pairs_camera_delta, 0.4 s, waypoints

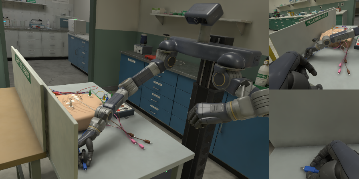R -203 301 838, 20 91 -38, -92 4 -39, 3, tips 16 33 125, 16 59 126, 6 44 75, -10 40 66, -21 39 59. L 219 119 742, -22 62 75, 95 31 2, 11, tips 15 -28 125, 15 -65 126, 7 -43 74, -10 -41 66, -21 -39 60. Base. Camera 590, 10 -94 -33

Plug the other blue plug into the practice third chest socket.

R: position x=+0 y=+1 z=+0 rotation rx=+0.1 ry=+0.0 rz=+0.0 grip=-3 thumb thumb_x=+2 thumb_y=+25 thumb_z=-11 index index_x=+5 index_y=-25 index_z=-12 middle middle_x=+0 middle_y=+0 middle_z=-5 ring ring_x=+0 ring_y=+0 ring_z=-4 little little_x=+1 little_y=+0 little_z=-4 | L: position x=+0 y=+0 z=+0 grip=+1 thumb thumb_x=+0 thumb_y=-1 thumb_z=+0 index index_x=+0 index_y=+0 index_z=+0 middle middle_x=+0 middle_y=+0 middle_z=+0 ring ring_x=+0 ring_y=+0 ring_z=+0 little little_x=-1 little_y=+0 little_z=+0 | base forward=+0 left=+0 turn_left=+0.0
